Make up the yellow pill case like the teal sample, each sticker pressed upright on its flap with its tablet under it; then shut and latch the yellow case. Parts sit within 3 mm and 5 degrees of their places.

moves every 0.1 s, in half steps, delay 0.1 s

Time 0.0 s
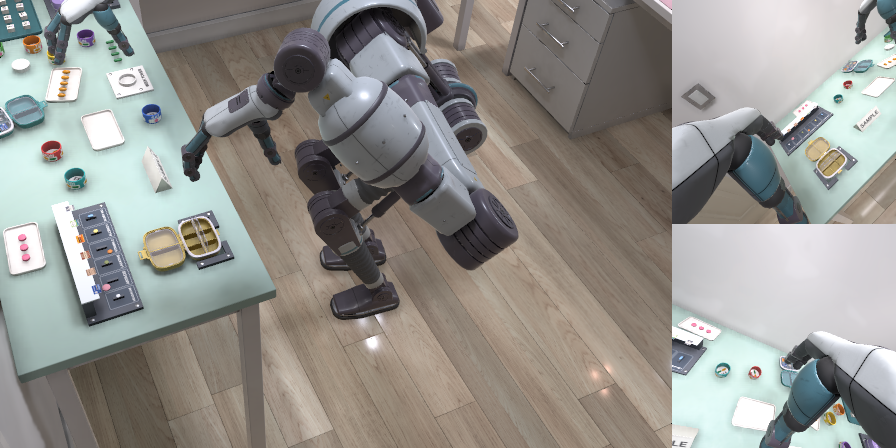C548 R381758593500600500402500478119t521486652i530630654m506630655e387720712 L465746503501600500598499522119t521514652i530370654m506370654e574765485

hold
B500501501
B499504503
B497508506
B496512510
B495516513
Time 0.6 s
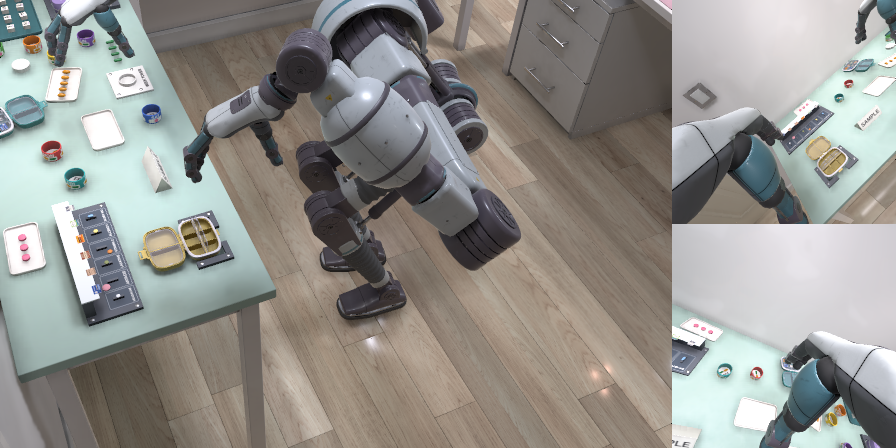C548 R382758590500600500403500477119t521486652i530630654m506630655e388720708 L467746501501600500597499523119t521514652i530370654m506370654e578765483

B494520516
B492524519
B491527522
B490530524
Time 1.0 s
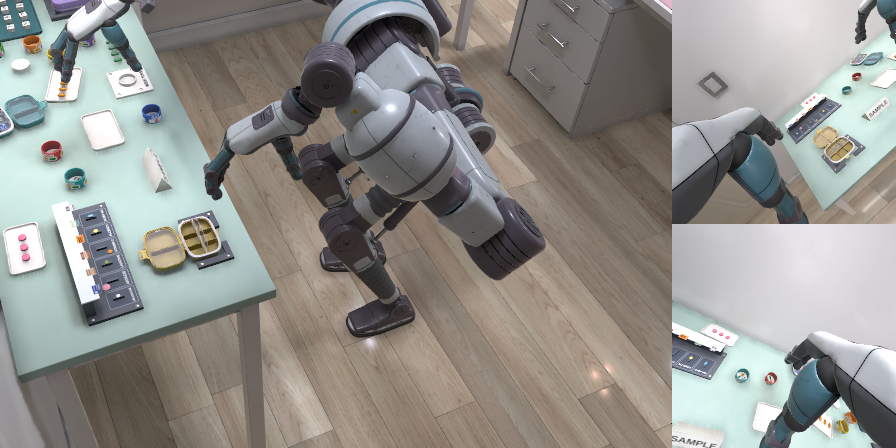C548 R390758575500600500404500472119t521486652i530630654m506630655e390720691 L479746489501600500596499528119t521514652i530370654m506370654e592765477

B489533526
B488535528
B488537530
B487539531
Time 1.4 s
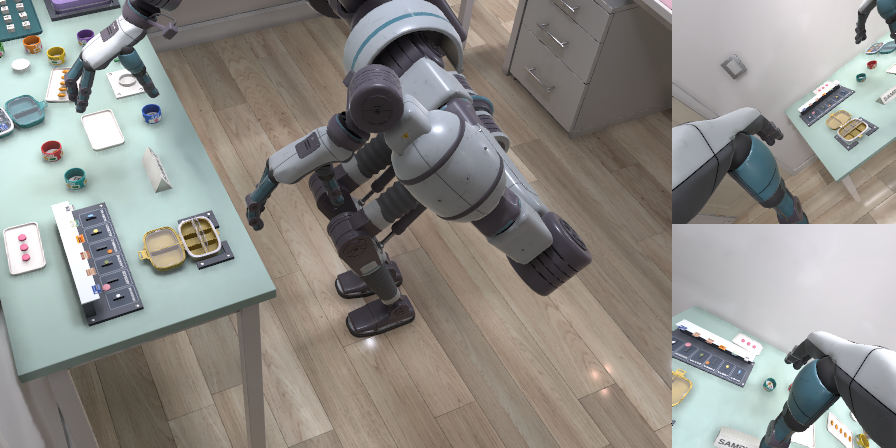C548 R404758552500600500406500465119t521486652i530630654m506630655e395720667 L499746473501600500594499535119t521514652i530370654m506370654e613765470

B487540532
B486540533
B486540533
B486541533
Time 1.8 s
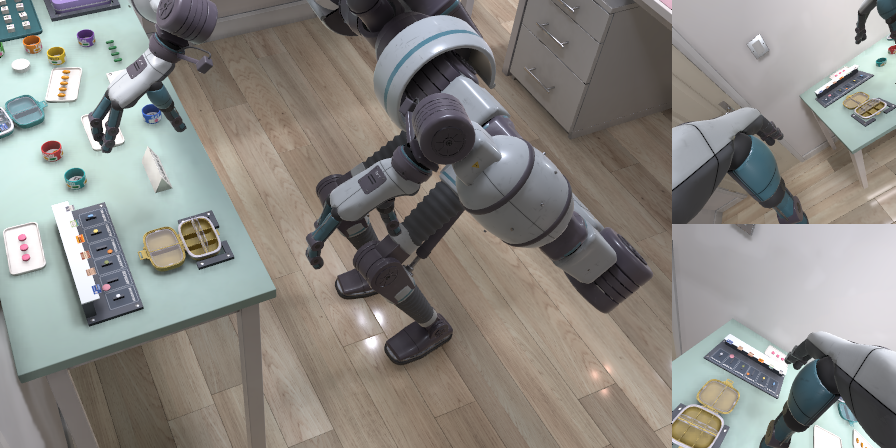C548 R423758525500600500410500457119t521486652i530630654m506630655e404720639 L525746456501600500590499543119t521514652i530370654m506370654e639765463

B486541532
B487539532
B487538531
B488536530
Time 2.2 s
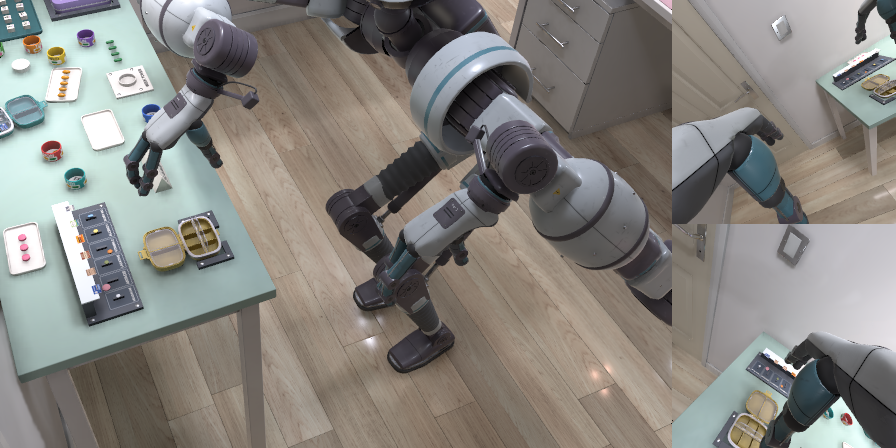C548 R444758500500600500414500449119t521486652i530630654m506630655e414720612 L553746440500600501586499551119t521514652i530370654m506370654e665765458

B489534527
B490531525
B490529523
B491525521
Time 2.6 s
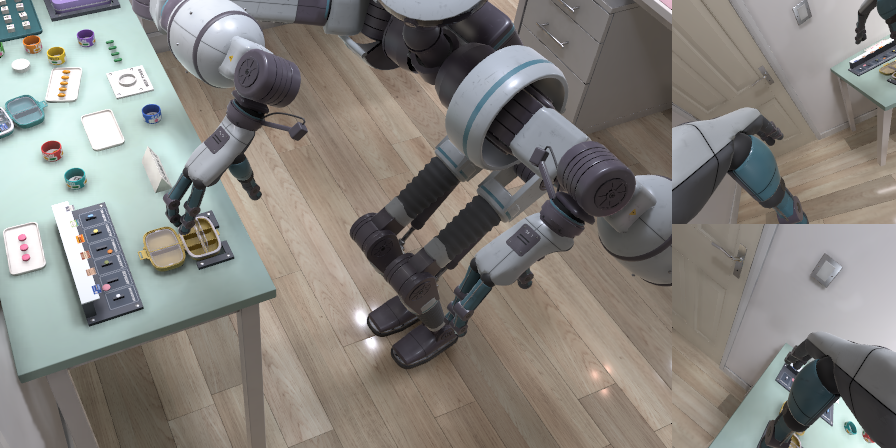C548 R464758481500600500418500442119t521486652i530630654m506630655e425720591 L576746430500600501582499558119t521514652i530370654m506370654e686765456

B493522518
B494518515
B496515511
B497510508
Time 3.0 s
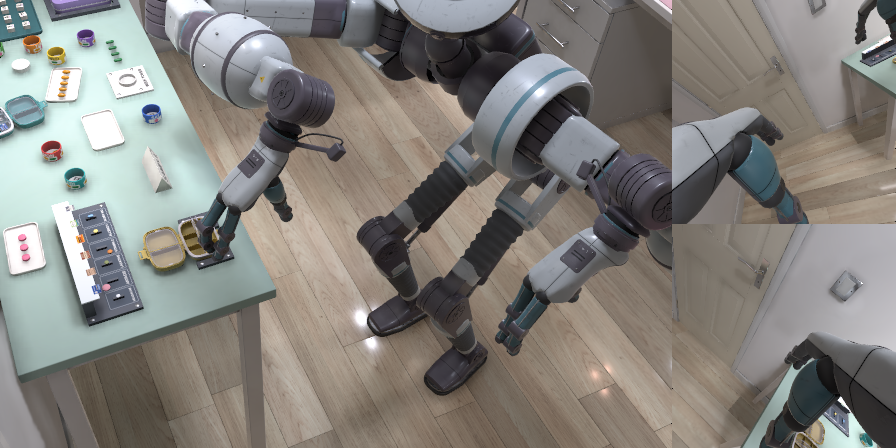C548 R477758470500600500421500438119t521486652i530630654m506630655e432720579 L592746424500600501579499562119t521514652i530370654m506370654e699765456

B498506505
hold
hold
hold
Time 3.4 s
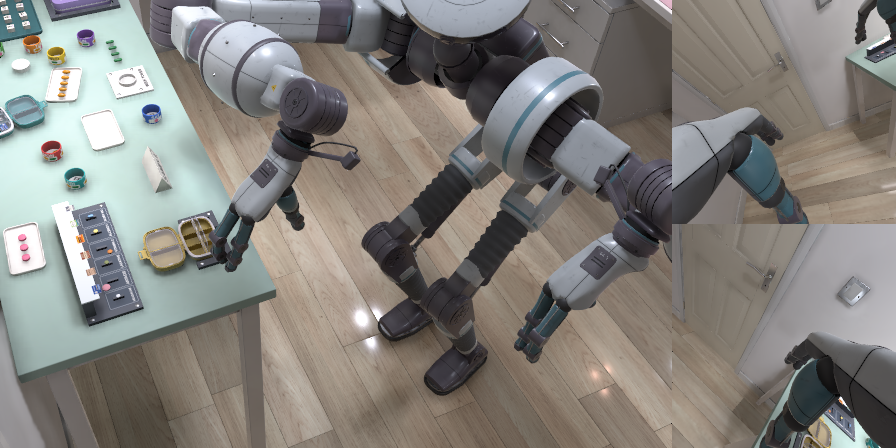C548 R480758467500600500422500437119t521486652i530630654m506630655e433720577 L596746423500600501578499563119t521514652i530370654m506370654e701765456

hold
hold
hold
hold
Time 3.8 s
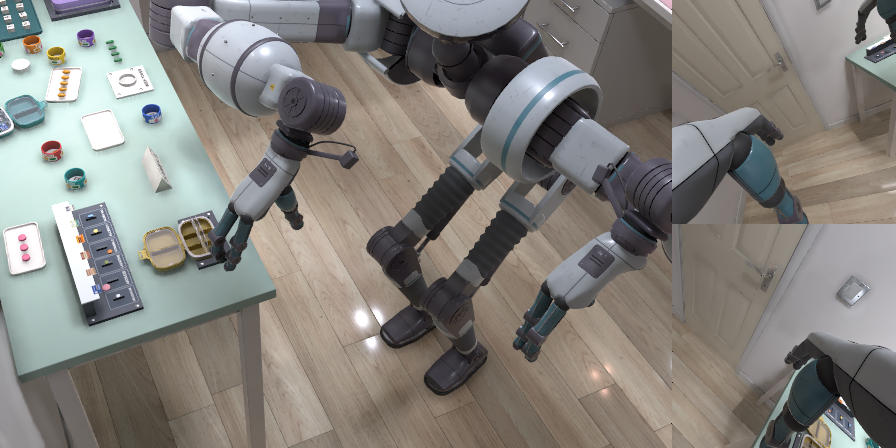C548 R480758467500600500422500437119t521486652i530630654m506630655e433720577 L595746423500600500578499563119t521514652i530370654m506370654e701765456

hold
hold
Rt511506502i500505498m500502500
Rt549536500i502514494m500514498
Rt573573482i505533481m500533491
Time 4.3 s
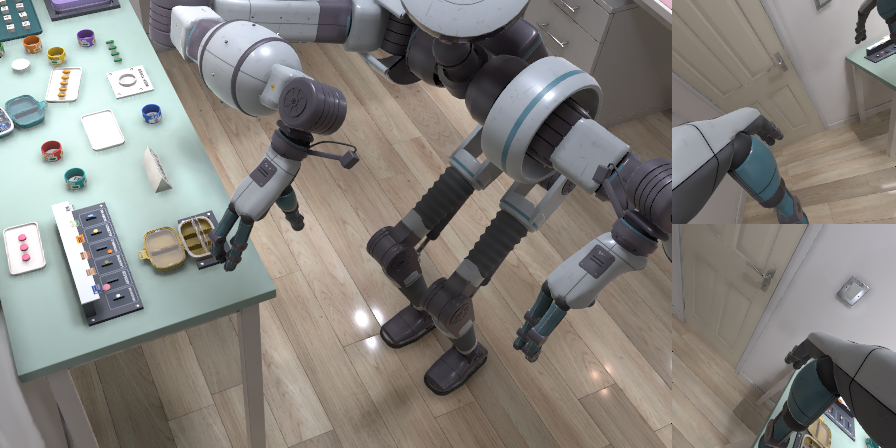C548 R480758468500600500422500437119t537494654i530633652m506634654e433720577 L595746423500600500578499563119t521514652i530370654m506370654e701765456

Rt562603457i507542470m500546481
Rt511608441m501539479
Rt481575456i503516485m501523484
Rt480534479i501506493m501512488
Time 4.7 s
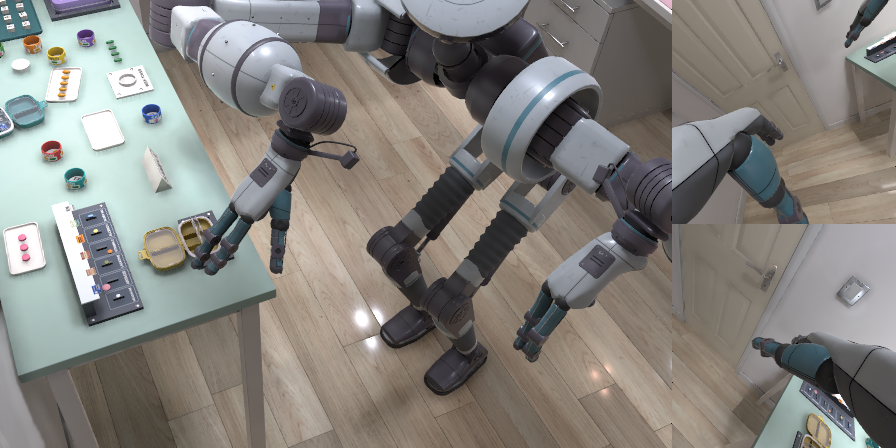C548 R480758467500600500422500437051t597604605i536670628m506680635e433720577 L595746423500600500578499563119t521514652i530370654m506370654e701765456

Rt487509497i498496504m500503497
Rt494489510i491467523m499465521
Rt487472516i489426531m499407521
Rt475455513i492404521m501377477
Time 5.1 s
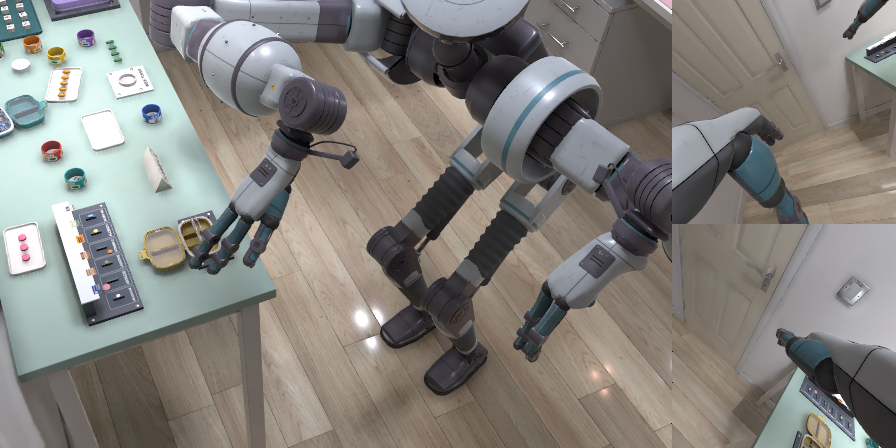C548 R480758468500600500422500437010t574613605i528639650m505648652e433720577 L595746423500600500578499563119t521514652i530370654m506370654e701765456

Rt461446498i497422505m503406442
Rt467457493
Rt480475492i501486496
Rt489493493m500499493
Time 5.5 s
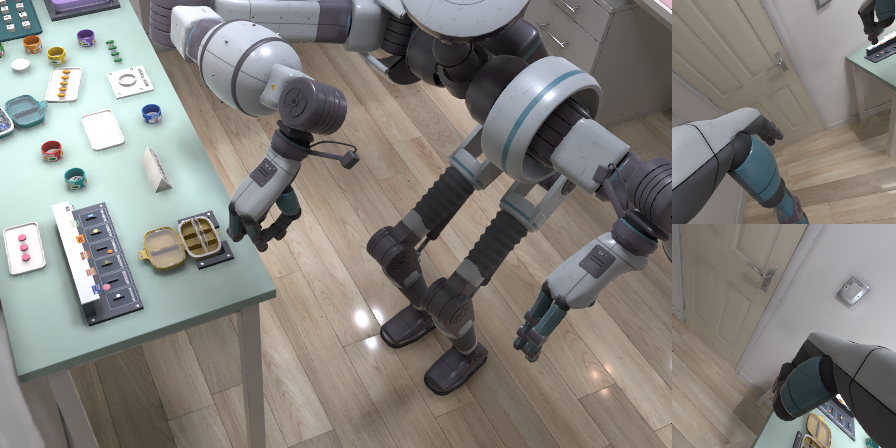C548 R480758468500600500422500437000t537558605i525563654m508554595e433720577 L595746423500600500578499563119t521514652i530370654m506370654e701765456

Rt494497496i500502501m500500498
R490504506499496502500t497498498
R477508515498490501500t498498498i499502501
R457514528495480503500i500495499
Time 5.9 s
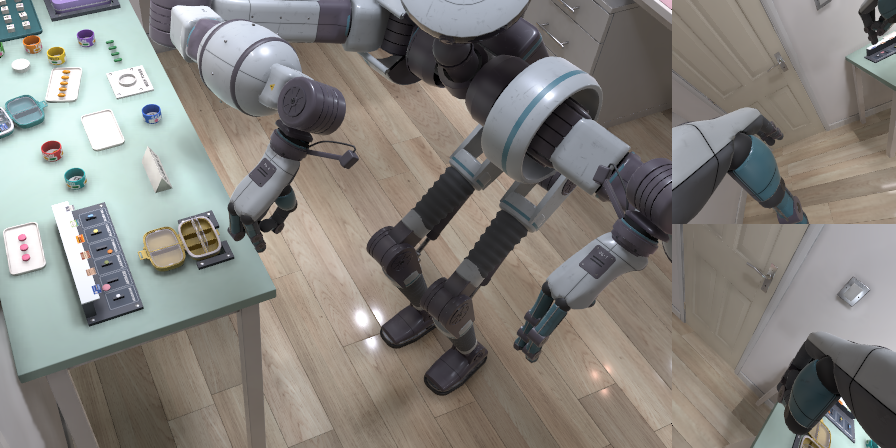C548 R478759469499600500424499435000t531555601i525565655m508554593e432721580 L596746423500600501578499563119t521514652i530370654m506370654e701765456

R438520539495472505500
R425524548492466506500e468542622
R420526551492464508500e474544630
R420526551492462508500i500499500e481546634
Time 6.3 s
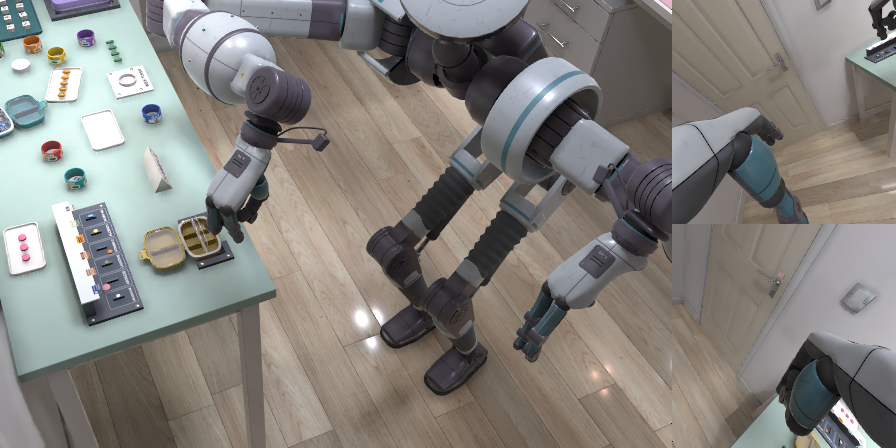C548 R464763477495600495440493420000t530555599i526560653m508554593e426730602 L595746423500600501578499563119t521514652i530370654m506370654e701765455

R420524551492462508500e490546630
R420530551492464506500i500500501e497544628
R418528551492464506500e505538623
R418526551492464506500
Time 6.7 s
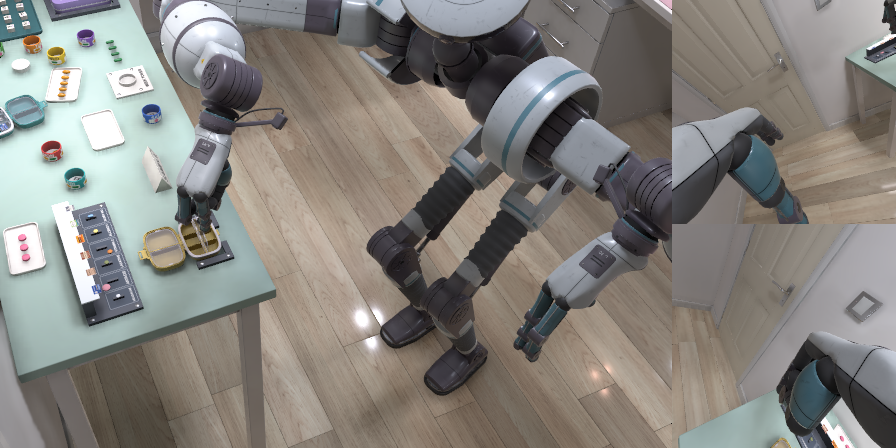C548 R448768487492599488464485408000t530555600i526561654m508554593e426738627 L595746423500600500578499563119t521514652i530370654m506370654e701765456

R418526551490462508500
R418526551490462508500
R418526551492464508500
R419526549492464506500e520520574
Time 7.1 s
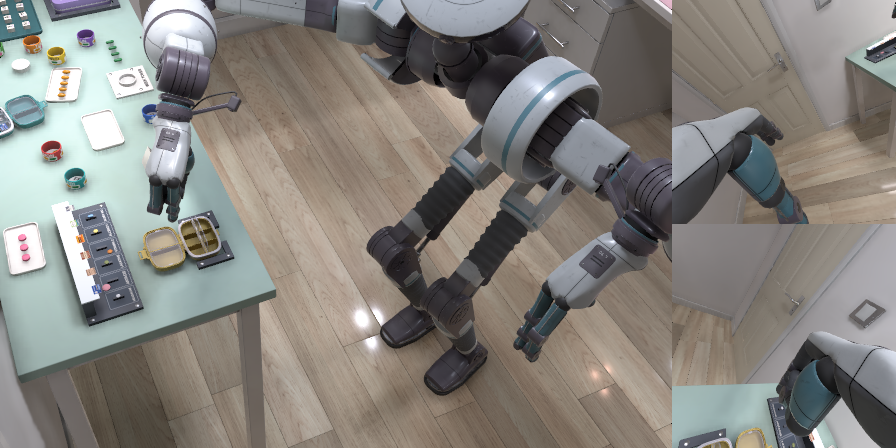C548 R433773496490598480487479403000t530555600i526560654m508554593e428743643 L595746423500600500578499563119t521514652i530370654m506370654e701765456

R419528549492464506500
R418526551492462508500
R418526551494462509500
R417526548492462508500
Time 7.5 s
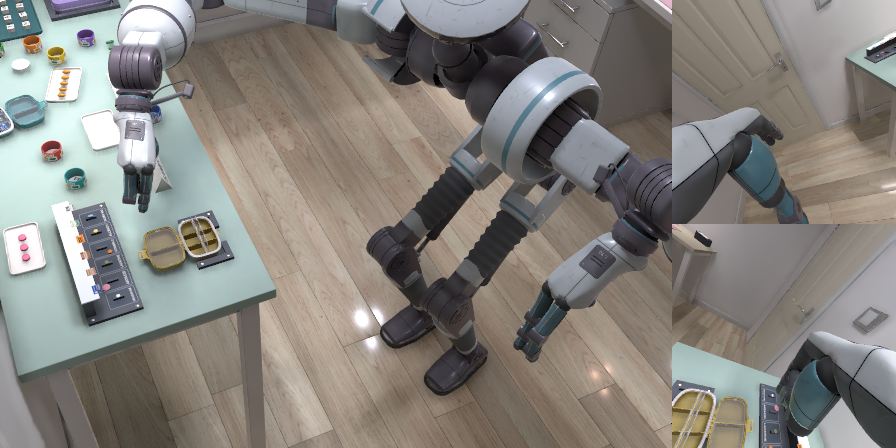C548 R415779508492596472516473405000t530555600i526560654m508554593e433750657 L595746423500600500578499563119t521514652i530370654m506370654e701765456

R419528549492464508500e506524510
R424530544494464509500
R430530537494464509500
R438544523496472507500
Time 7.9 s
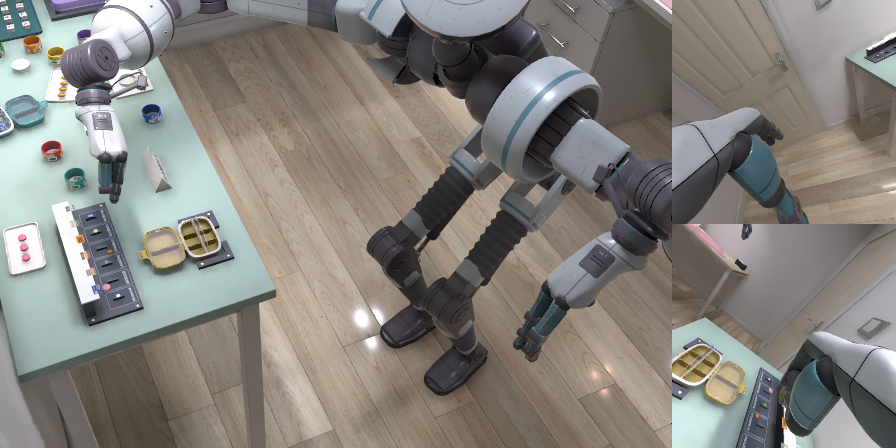C548 R399785517495593465541470414000t530555600i526560654m508554593e433756658 L595746423500600500578499563119t521514652i530370654m506370654e701765456

R444562510499486504500
R461562500
R476546496
R491522496e498502493
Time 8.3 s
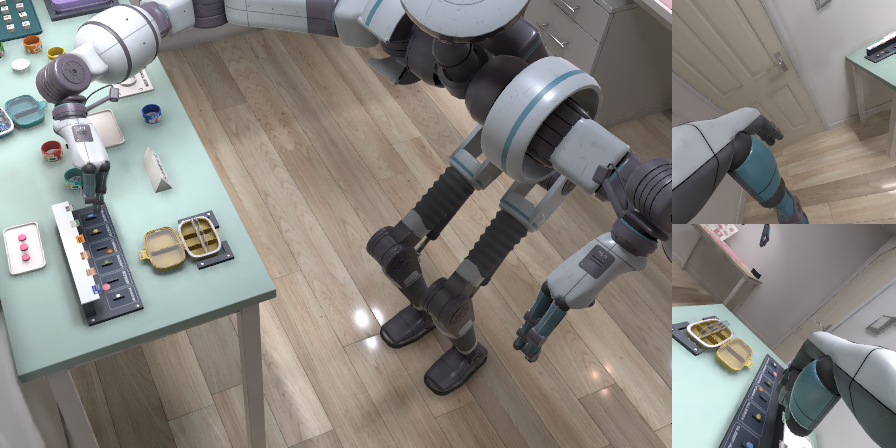C548 R390796518496593463547470417000t530555600i526560654m508554593e433761654 L595746423501600500578499563119t521514652i530370654m506370654e701765456

hold
hold
R500500500500500500500
hold
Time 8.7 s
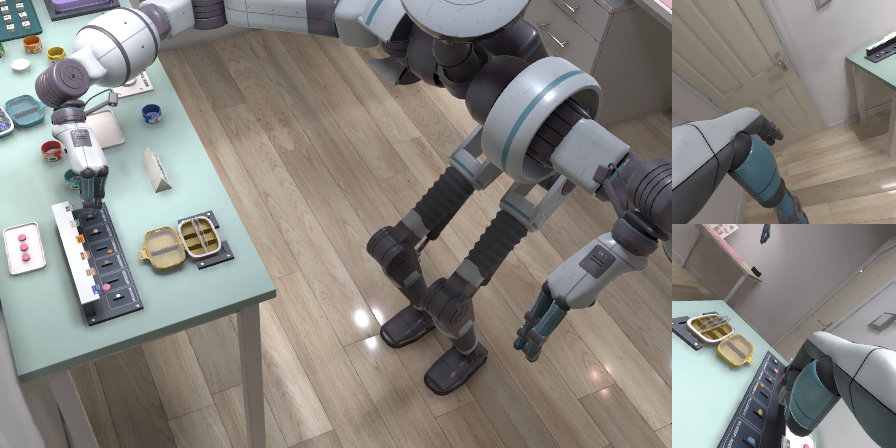C548 R390797517495593464547470417000t530555600i526560654m508554593e432761653 L595746423500600500578499563119t521514652i530370654m506370654e701765456

hold
hold
R498514501
R493528502
R489540503
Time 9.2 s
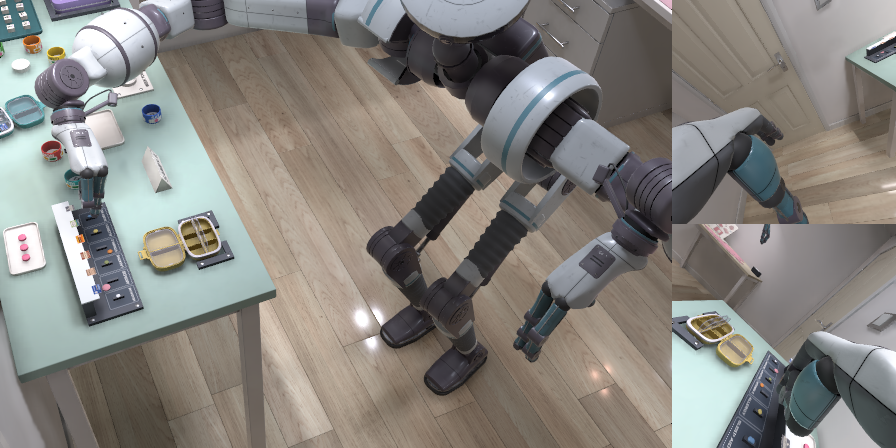C548 R390798518496593464547470417000t530555600i526560654m508554593e432762653 L595746423500600500578499563119t521514652i530370654m506370654e701765456

R487542503
R489542503
R489540503
R493530502e501506498
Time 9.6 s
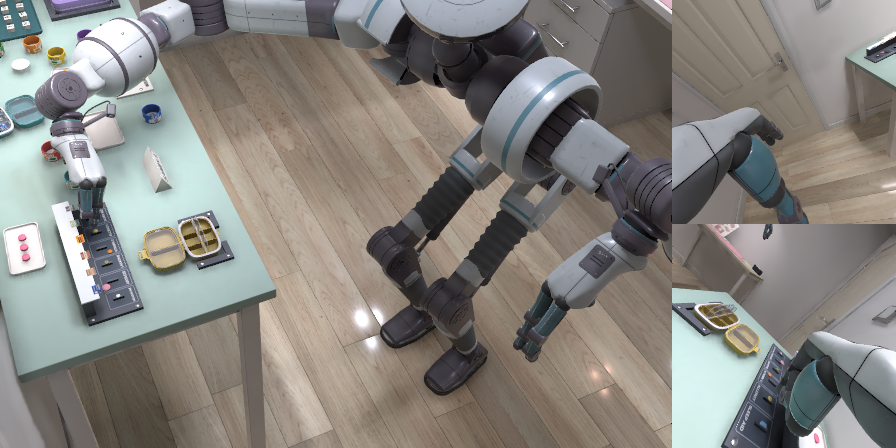C548 R388807518496593464547470417000t530555600i526560654m508554593e433766652 L595746423500600500578499563119t521514652i530370654m506370654e701765456

R499520502
R506508502
R511504505i500499500
R513502507
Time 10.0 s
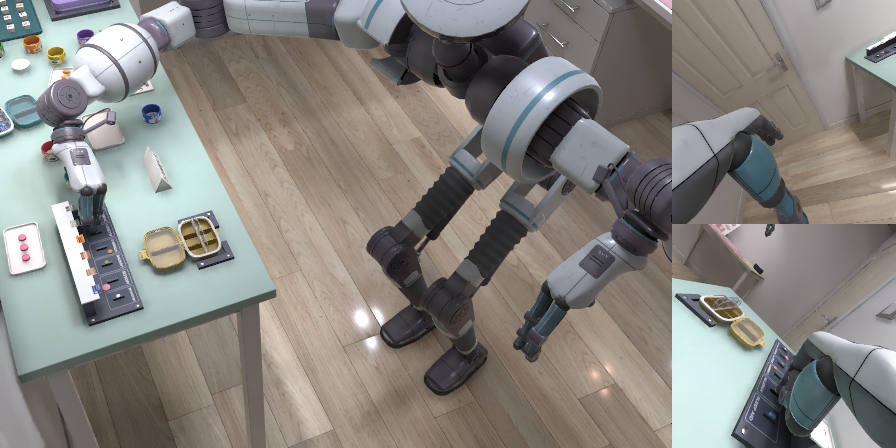C548 R388810518496593463547470417000t530555600i526560654m508554593e433766653 L595746423500600500578499563119t521514652i530370654m506370654e701765456

R513504507
R513504506
R511504505i500499500
R508506502i500498499
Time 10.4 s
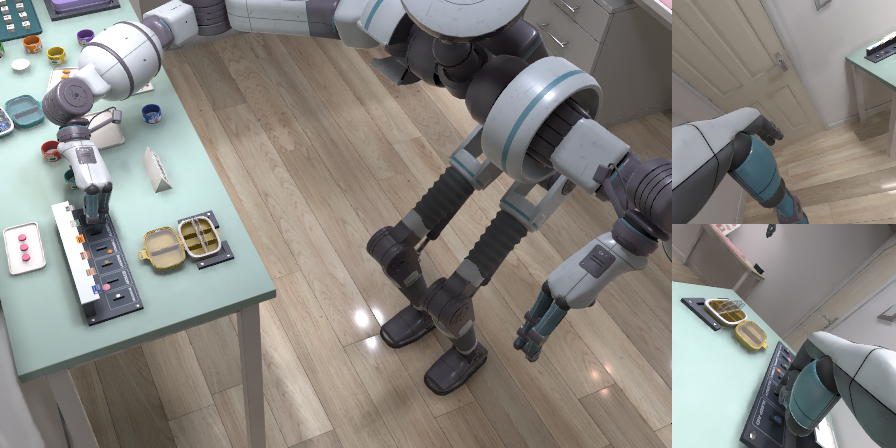C548 R390810520495593463547470417000t530555600i526560654m508554593e434766656 L595746423500600500578499563119t521514652i530370654m506370654e701765456

R504508501i500499500
R502506501
R503506503i500501500
R504506509i500500501
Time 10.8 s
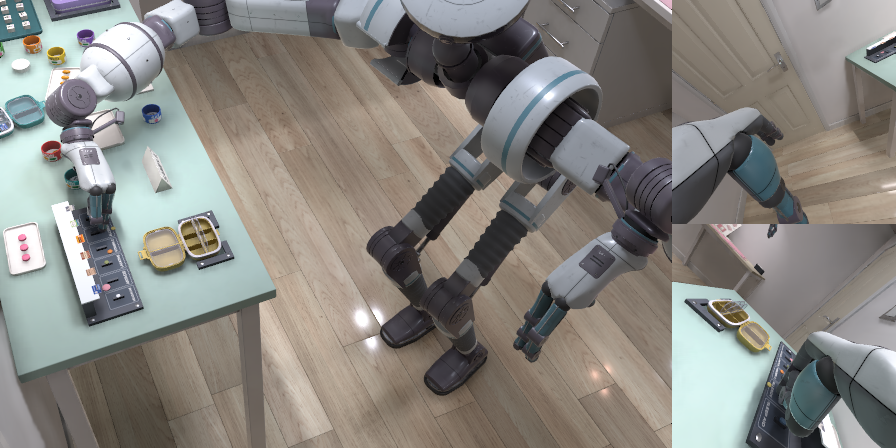C548 R391811520496593464547470417000t530554600i526560654m508554593e434766656 L595746423500600500578499563119t521514652i530370654m506370654e701765456

R504504516
R502496515
R501490511i500498499
R501484502i500496499
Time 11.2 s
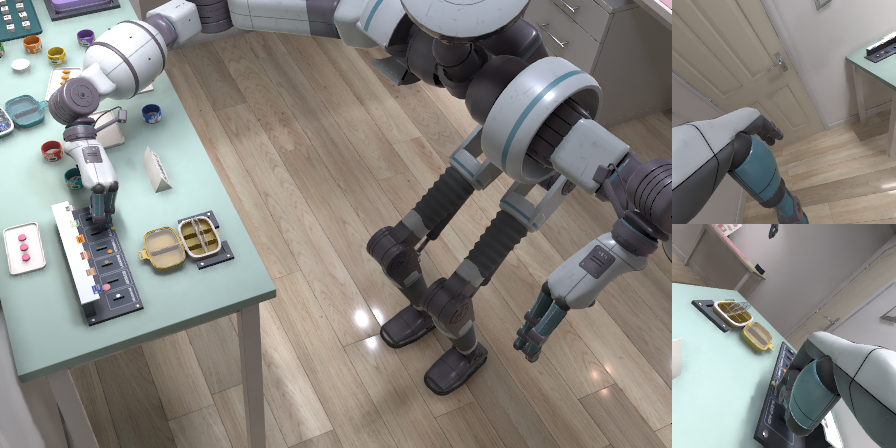C548 R392812523495593464547470417000t530555600i526560653m508554593e435766658 L595746423500600500578499563119t521514652i530370654m506370654e701765456

R504480493
R509480473e492490483
R516484455i500501501e487492470
R523488438i500502501e484498459
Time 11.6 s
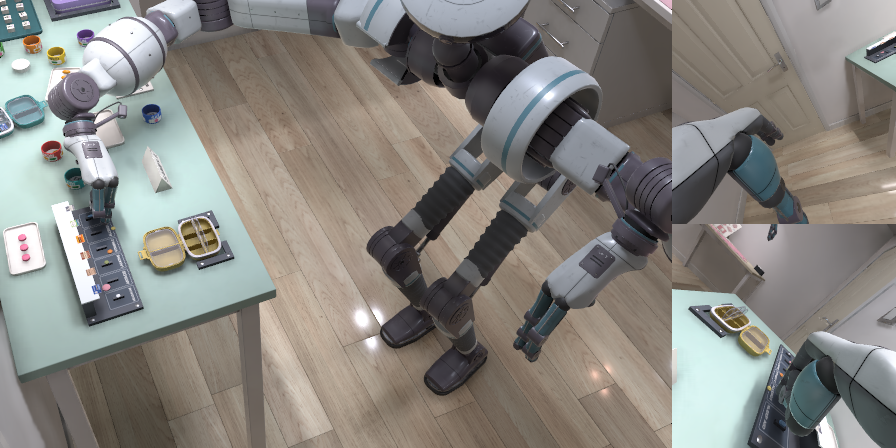C548 R393808520496593463547470417000t530555600i526557653m508554593e434764656 L595746423500600500578499563119t521514652i530370654m506370654e701765456

R526492432e485504455
R521492444e487502462
R514494462
R507498483i500499500
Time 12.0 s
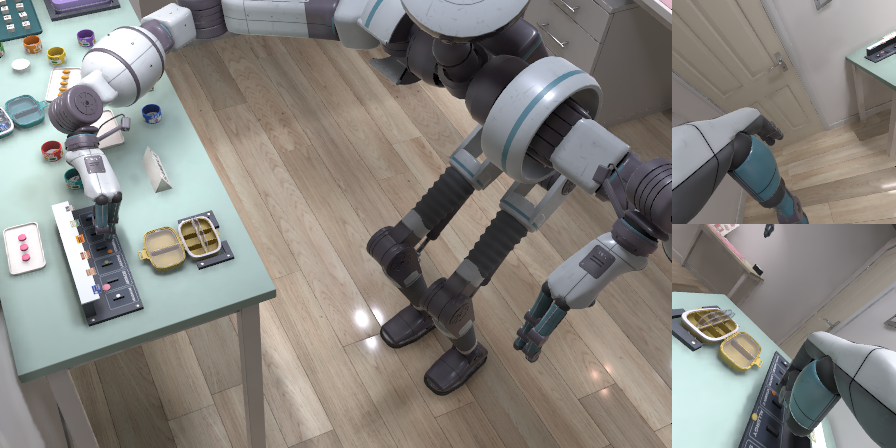C548 R397806508496593464547470417000t530555600i526560654m508554593e431764648 L595746423501600500578499563119t521514652i530370654m506370654e701765456

hold
hold
hold
hold
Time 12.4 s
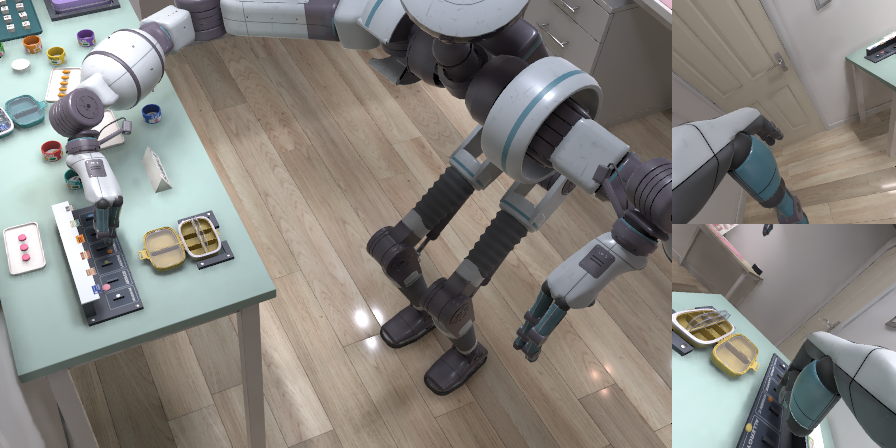C548 R398806506496593464547470417000t530555600i526560654m508554593e431765648 L595746423500600500578499563119t521514652i530370654m506370654e701765456

R498508499
R496514501
R492520500
R492522500
R496520499
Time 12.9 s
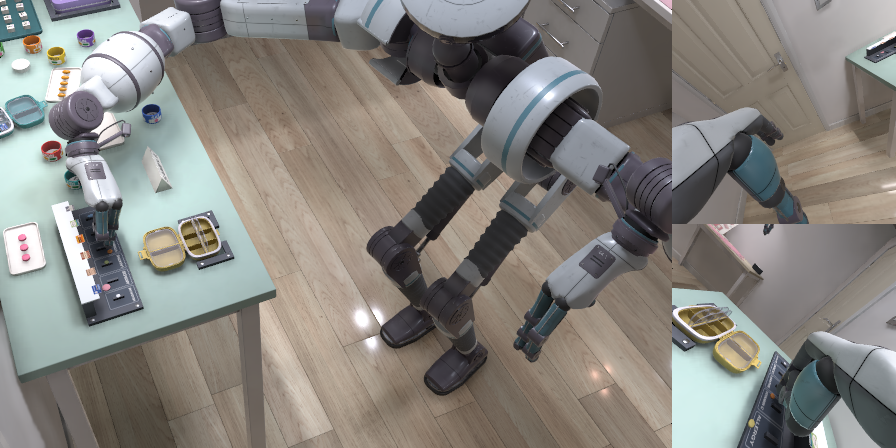C548 R397809507496593464547470417000t530555600i526560654m508554593e431766647 L595746423500600500578499563119t521514652i530370654m506370654e701765456

R501514498
R506508493
R510504494
R511502505
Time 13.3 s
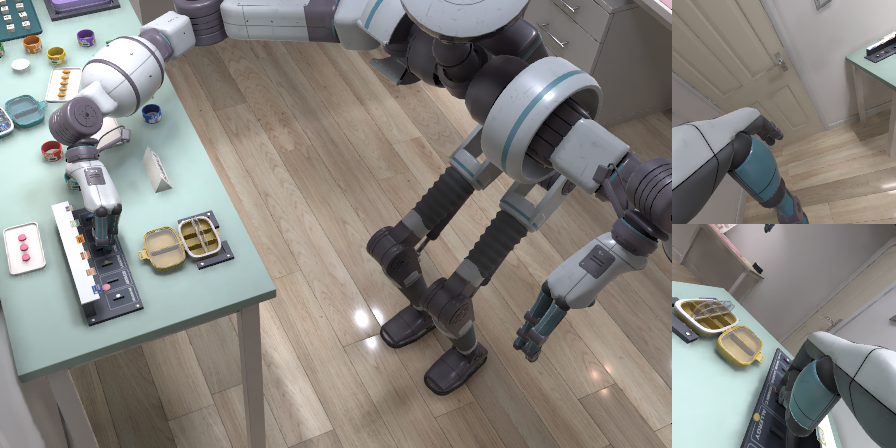C548 R397811506496593463547470417000t530555600i526560654m508554593e431767646 L595746423500600500578499563119t521514652i530370654m506370654e701765456

R510502517
R504502526
R497502528e505490522
R492496521e502488515
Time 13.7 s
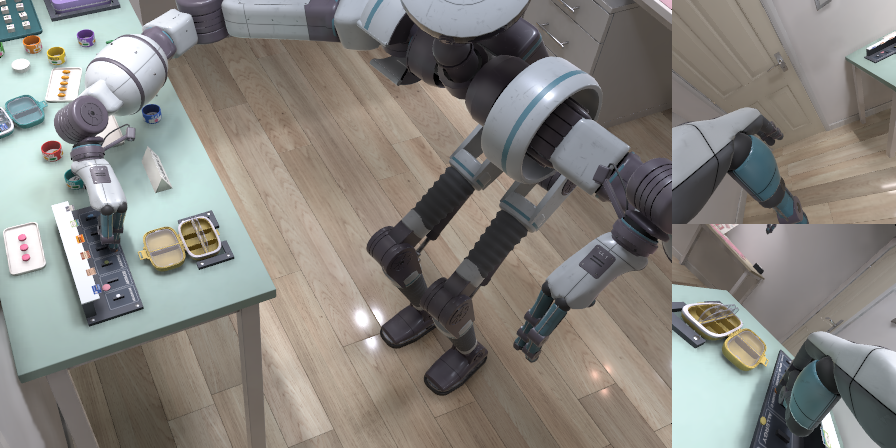C548 R399811509495593464547470417000t530555600i526560654m508554593e433767651 L595746423500600500578499563119t521514652i530370654m506370654e701765456

R496490509
R499482498
R500474485
R502474461
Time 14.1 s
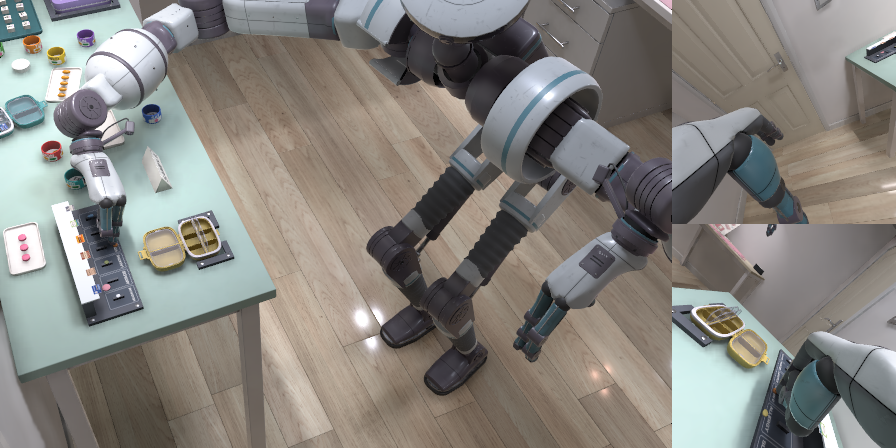C548 R398809511496593463547470417000t530555600i526560654m508554593e432765651 L595746423500600500578499563119t521514652i530370654m506370654e701765456

R501478440
R501486440
R502490455
R502494478
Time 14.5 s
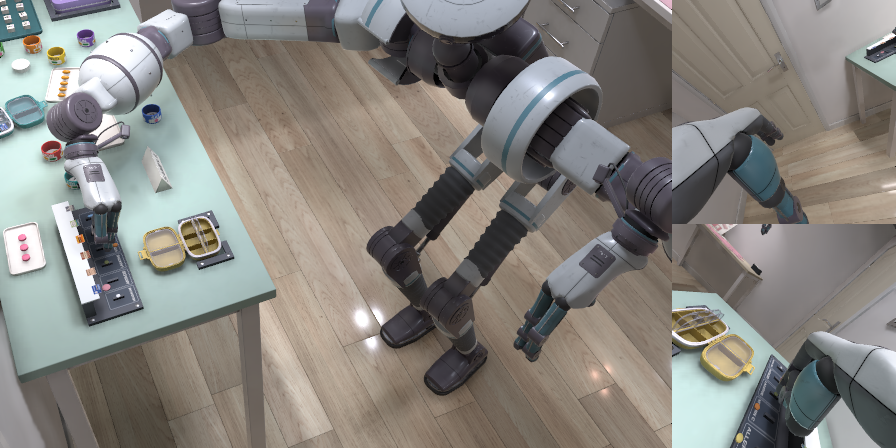C548 R398805500496593464547470417000t530555600i526560654m508554593e430765641 L595746423501600500578499563119t521514652i530370654m506370654e701765456

hold
hold
hold
hold
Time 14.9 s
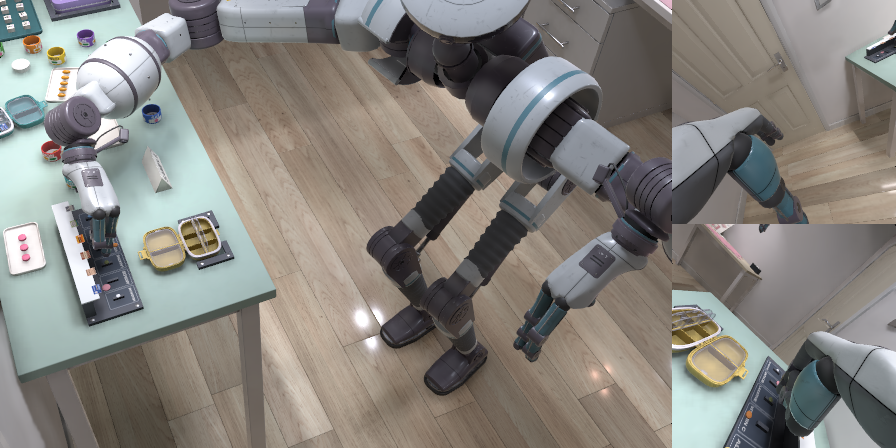C548 R398804499496593464547470417000t530555600i526560654m508554593e429765641 L595746423500600500578499563119t521514652i530370654m506370654e701765456

R496508499
R494514498
R492522498e500504494
R492522498e499500496
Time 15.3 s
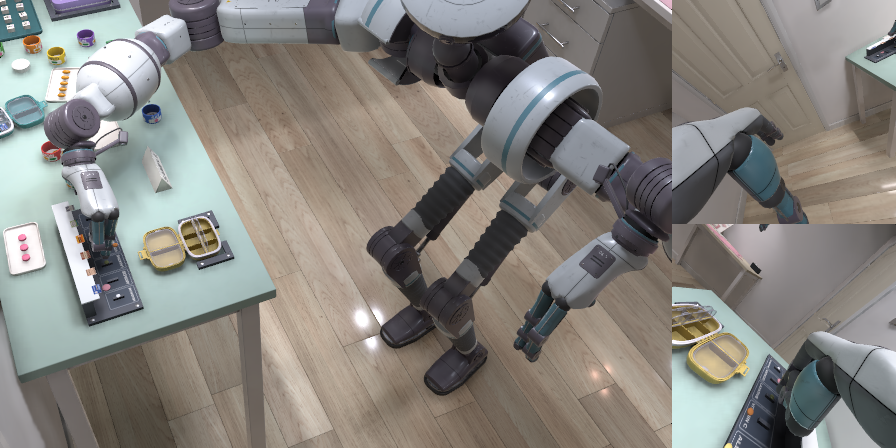C548 R397807498496593464547470417000t530555600i526560654m508554593e430766640 L595746423500600500578499563119t521514652i530370654m506370654e701765456

R494520498e501502498
R500514500e502508501
R505508503e503506505
R511504505e502502509
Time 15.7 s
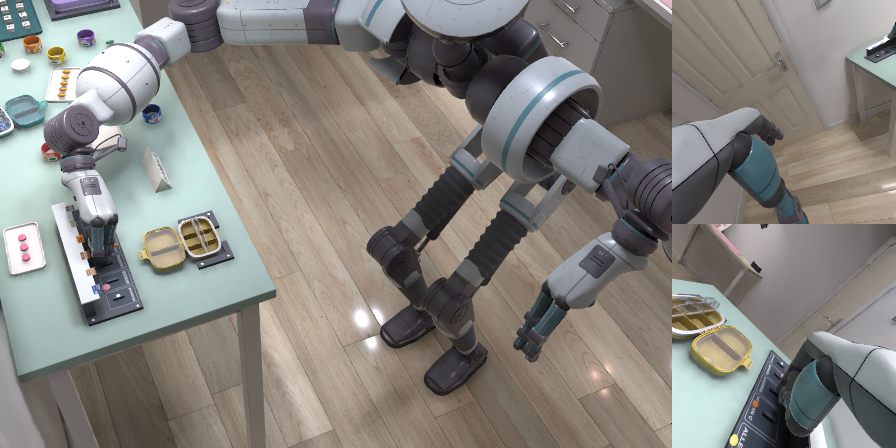C548 R397810498496593464547470417000t530555600i526560654m508554593e430767640 L595746423500600500578499563119t521514652i530370654m506370654e701765456

R513502507
R515504506
R513504506
R509504504
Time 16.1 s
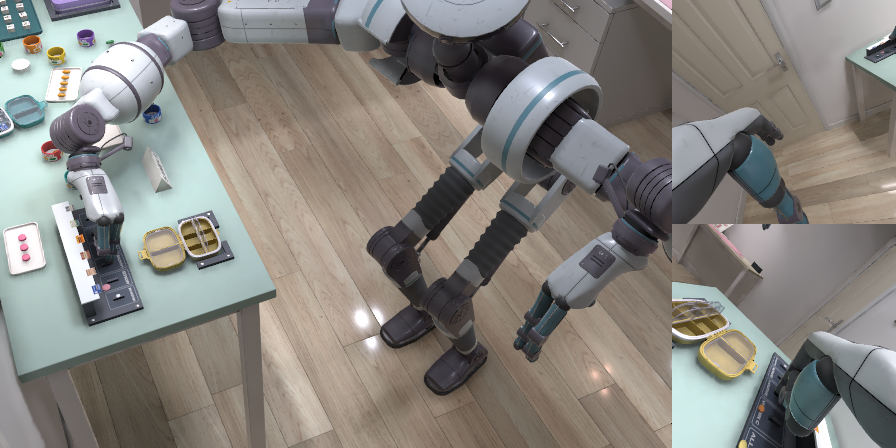C548 R400810500495593463547470417000t530555600i526560654m508554593e430767642 L595746423500600500578499563119t521514652i530370654m506370654e701765456

R507506504
R504508501
R502506501
R502504501
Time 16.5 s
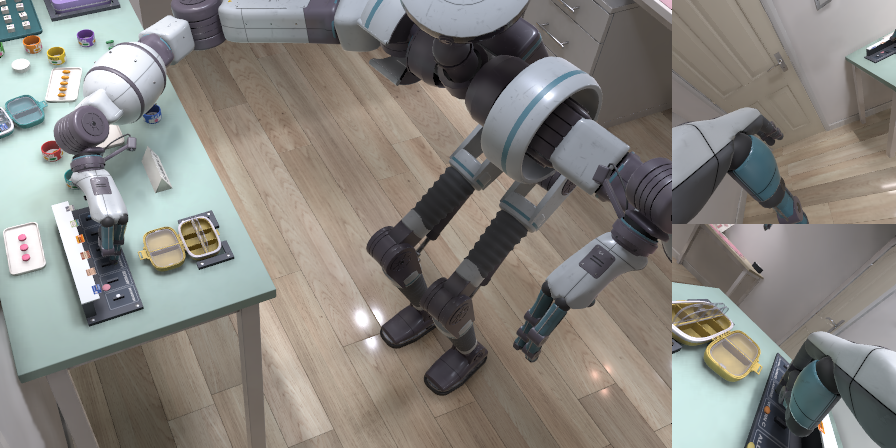C548 R401811500496593464547470417000t530555600i526560654m508554593e430767643 L595746423500600500578499563119t521514652i530370654m506370654e701765456

R507504504
R511500505
R509492504
R504484501
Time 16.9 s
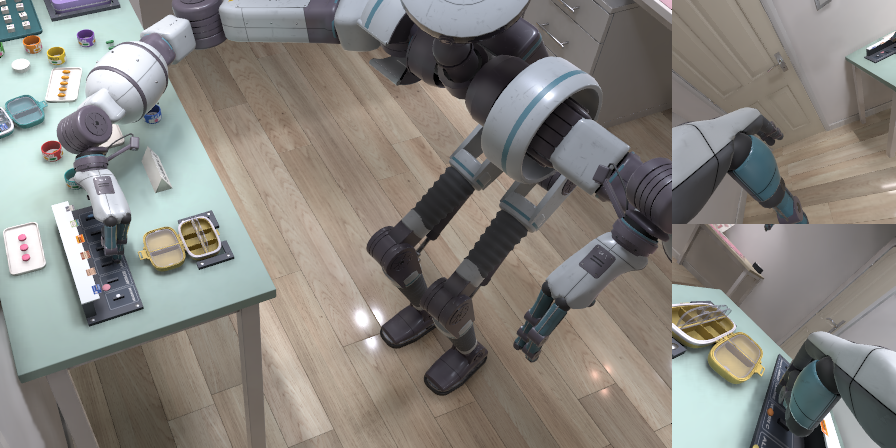C548 R403811501496593464547470417000t530555600i526560654m508554593e431767645 L595746423500600500578499563119t521514652i530370654m506370654e701765456

R501480496499500504500
R503482488496500507500
R507488475492500516500
R509494465488500524500e499496498
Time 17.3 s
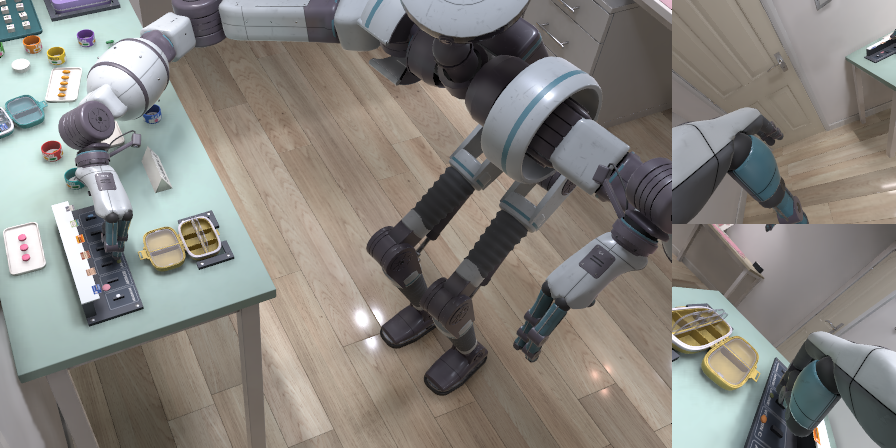C548 R403808498490592461549470418000t530555600i526560654m508554593e431766644 L595746423500600500578499563119t521514652i530370654m506370654e701765456

R511496457486500529500
R510494455485500533500
R511494457486500529500
R511496466488500524500
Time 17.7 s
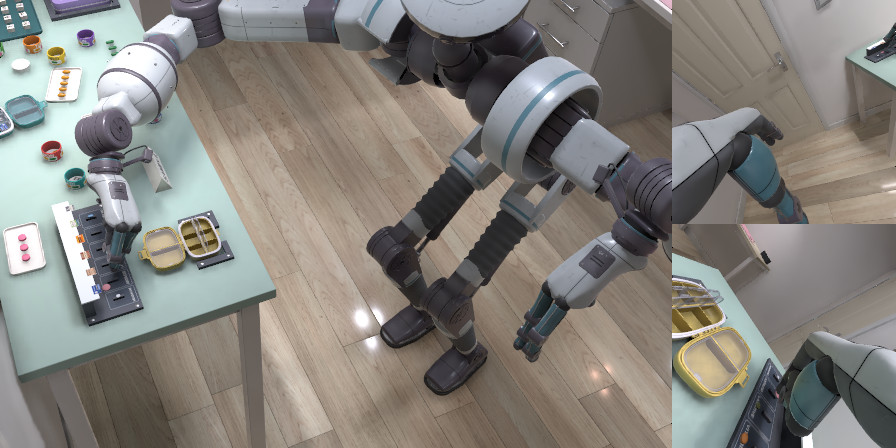C548 R404806489472583453555473421000t530555600i526560654m508554593e430766643 L595746423501600500578499563119t521514652i530370654m506370654e701765456

R506498477492500516500
R504500486493500511500
hold
hold
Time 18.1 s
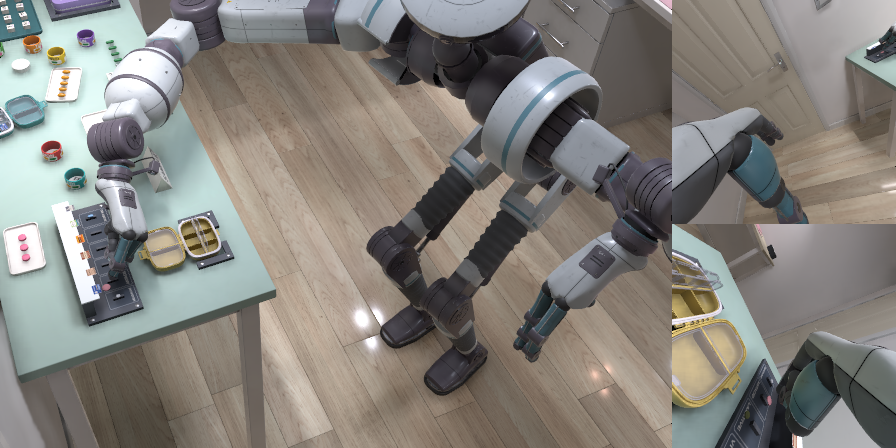C548 R405806486465578449557474422000t530555600i526560654m508554593e430767642 L595746423500600500578499563119t521514652i530370654m506370654e701765456

hold
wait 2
R492508498
R483516493
R477522492
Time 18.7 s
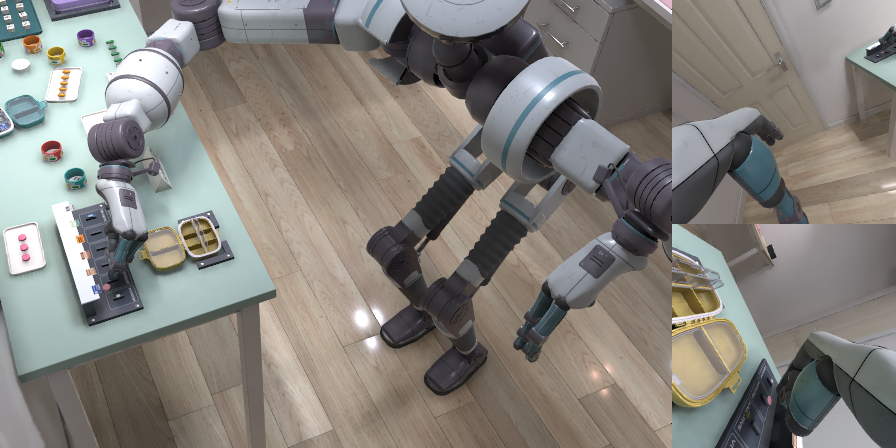C548 R404807485465578449557474422000t530555600i526560654m508554593e430768641 L595746423500600500578499563119t521514652i530370654m506370654e701765456

R477520492e498506485
R485518494
R497512495
R507508496
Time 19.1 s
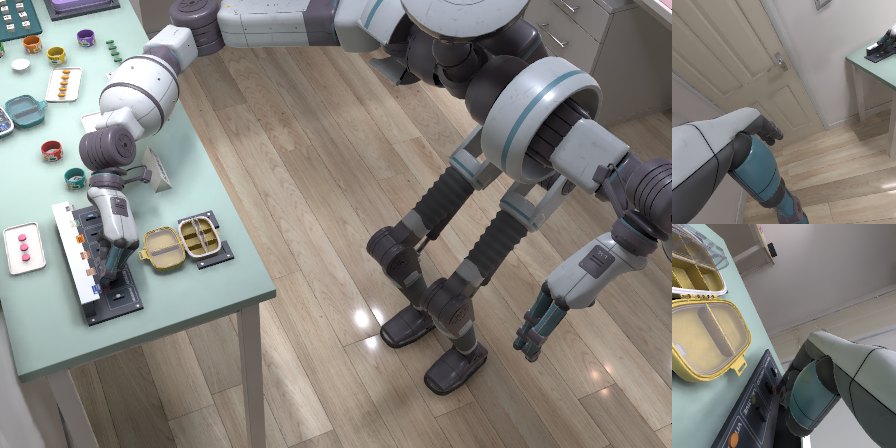C548 R400811484465578449557474422000t530555600i526560654m508554593e430770639 L595746423500600500578499563119t521514652i530370654m506370654e701765456

R514504493
R522502495
R527502501
R527502507
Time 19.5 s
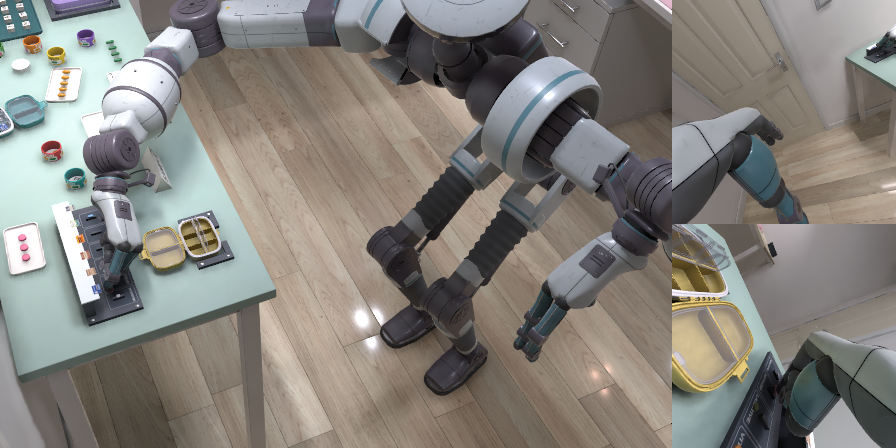C548 R403811483465578449557474422000t530555600i526560654m508554593e430769640 L595746423500600500578499563119t521514652i530370654m506370654e701765456

R526502513
R525502517
R519502522
R510502525
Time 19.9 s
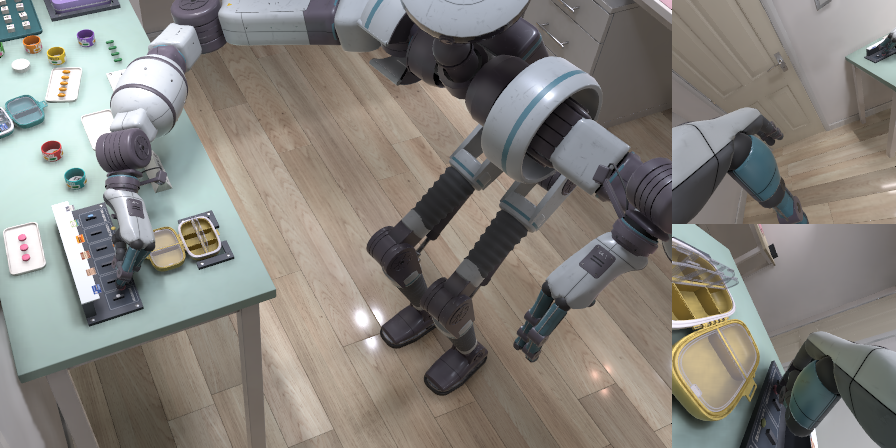C548 R409811486465578449557474422000t530555600i526560654m508554593e431769644 L595746423500600500578499563119t521514652i530370654m506370654e701765456

R502502525i500499499e505492522
R495498519
R494492513
R497484503502500499500i499500500
